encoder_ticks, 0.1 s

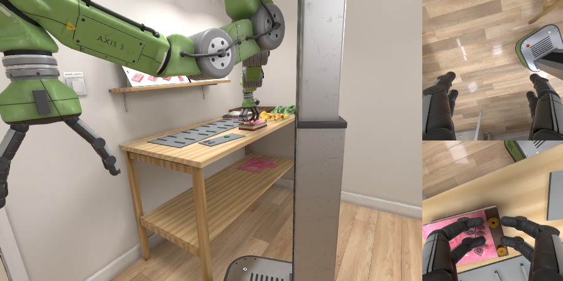R joints 76 18 26 48 38 -118 -88, 188 -677 53, -4 4 -100, 63 78 0, 25, tips 19 -21 131, 18 20 131, -18 20 130, -18 -20 131. L joints 56 -30 88 53 124 142 124, 291 509 195, 0 0 -100, -56 -83 0, 126, tips 18 74 147, 18 -74 147, -18 -74 147, -18 74 147. Torso joints 793. Base. Camera -43 743 324, 32 -91 -25, -95 -31 -7
2918,2256,2346,2599,2479,709,1047,25,19,-21,131,18,20,131,-18,20,130,-18,-20,131,2687,1706,3046,2646,3462,3669,3456,126,18,74,147,18,-74,147,-18,-74,147,-18,74,147,793,0,0,2048

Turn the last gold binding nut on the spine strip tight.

2934,2216,2341,2668,2518,729,733,24,19,-21,131,18,20,131,-18,20,130,-18,-21,131,2687,1706,3046,2645,3462,3669,3455,126,18,74,147,18,-74,147,-18,-74,147,-18,74,147,793,0,0,2048
